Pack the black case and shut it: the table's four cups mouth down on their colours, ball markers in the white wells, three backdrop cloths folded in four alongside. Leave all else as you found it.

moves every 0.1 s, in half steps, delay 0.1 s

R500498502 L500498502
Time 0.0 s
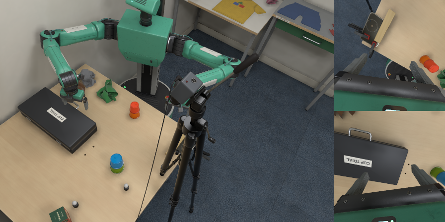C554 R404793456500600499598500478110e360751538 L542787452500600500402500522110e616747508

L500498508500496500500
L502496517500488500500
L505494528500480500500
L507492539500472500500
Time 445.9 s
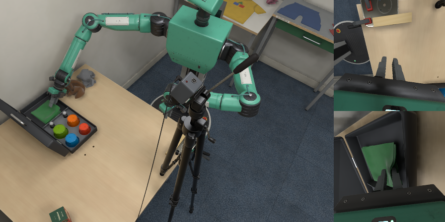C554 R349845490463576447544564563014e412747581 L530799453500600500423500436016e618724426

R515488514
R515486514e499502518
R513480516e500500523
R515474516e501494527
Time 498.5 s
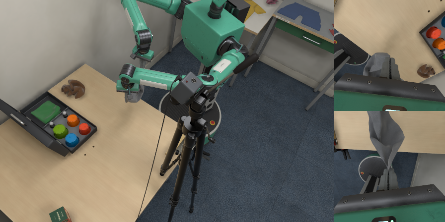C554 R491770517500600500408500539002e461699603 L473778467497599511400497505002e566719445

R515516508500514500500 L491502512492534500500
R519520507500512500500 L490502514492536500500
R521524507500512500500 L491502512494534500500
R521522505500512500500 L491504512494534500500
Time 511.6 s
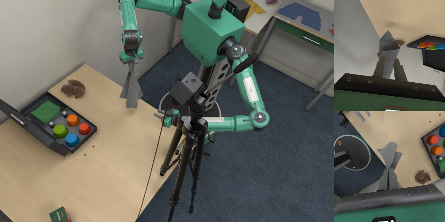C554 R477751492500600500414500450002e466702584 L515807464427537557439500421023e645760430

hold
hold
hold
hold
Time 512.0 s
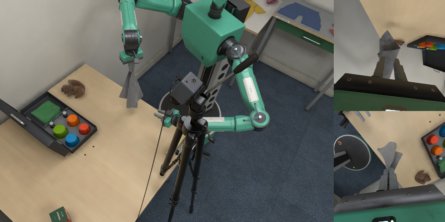C554 R477751492500600500414500450002e466702584 L515807464427537557439500421023e645760430

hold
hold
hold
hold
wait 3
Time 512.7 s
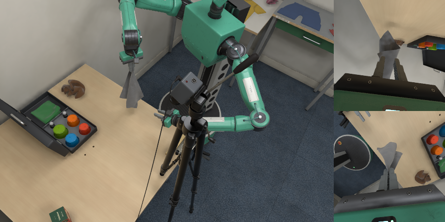C554 R477751492500600500414500450002e466702584 L515807464427537557439500421023e645760430

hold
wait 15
R501498504500506500500 L497498503
R503498505500512500500 L497498505502500500500
R505498505500518500500 L495498505
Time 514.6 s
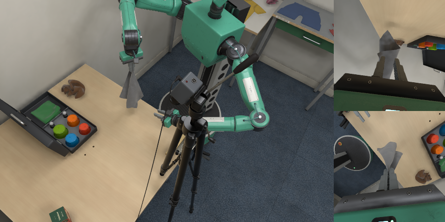C554 R477751492500600500412501453002e467702584 L514807465427537557439500421023e644760430

R505498505500522500500 L495498505
R503498503498524500500 L493498504500498502500
R503498503498526500500 L492498506501498502500
R505498505500526500500 L492498506
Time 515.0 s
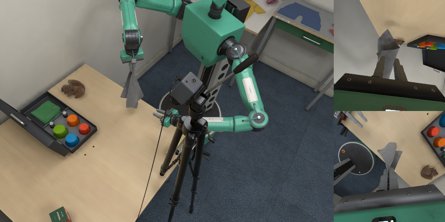C554 R478751492501600500405501469002e467701585 L513807465426536557439500421023e643761430

R505496505500526502500 L493498504501500502500
R505496503500526502500 L493498504
R505498503500526500500 L492498506500498502503
R505498505500526500500 L492498506500498502500
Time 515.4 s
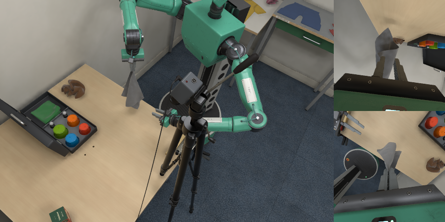C554 R479751492500600500401500487002e467700585 L511807466425534557440500420026e642762430

R505498505500526500500 L494498507
R505498505500526500500 L495498505501500502500
R505500503500524500500 L493498504
R503498503500524500500 L493500504502498500500
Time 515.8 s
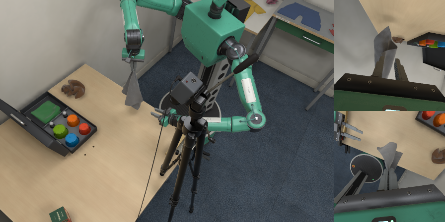C554 R480751492500600500400500506002e468699585 L510807466425533557440500420026e641763430

R503498505500526500500 L492498506
R505496505500526500500e504492499 L494498507501498502500
R505498505500526500500 L492496506
R505498503500526500500 L492498506
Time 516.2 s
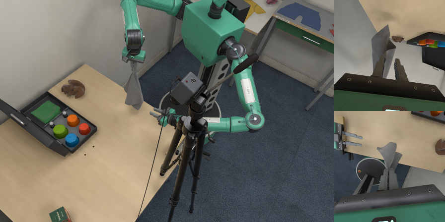C554 R480751493500600500403500524002e468697585 L508807467424532556441500419026e640764430

R505498503500526500500 L493498504
R505498505500526500500 L493498504501498502500
R505498505500524502500 L495496505
R505498505500524502500 L494498507
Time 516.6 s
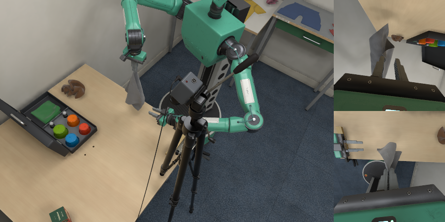C554 R481751493500600500409500542002e469695586 L506807467423530556442500419026e639766430

R505498505500526500500 L494498507
R503498505500526500500 L492500506501500502500
R503498503500526500500 L492498506
R505498503500526500500 L494498507501498502500
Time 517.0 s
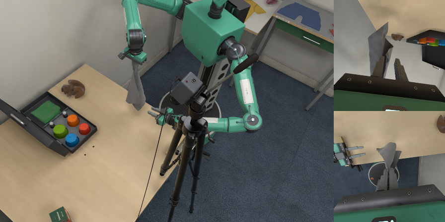C554 R482751493500600500418500558002e470694586 L505807468422529556441500419026e638767430

R505498505498524500500 L493496504
R505498505498524500500e506490500 L493498504
R505498505500524500500 L493498504
R505498503500522500500 L495498505502498500500
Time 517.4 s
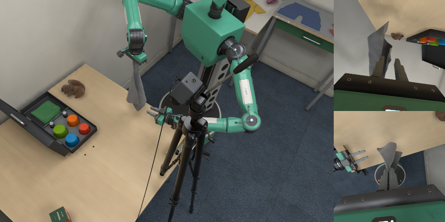C554 R483751493500600500430500571002e471692586 L503807469422528555442500418026e637768430

R503498503500516500500
R501498504500508500500 L499498504
hold
hold
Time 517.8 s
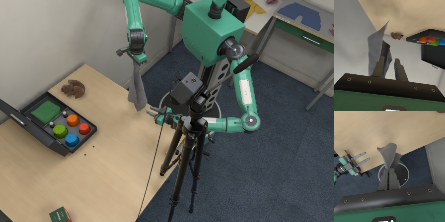C554 R483751493500600500435500576002e471691586 L503807469421528555443501418026e636768430

hold
hold
hold
L500498502
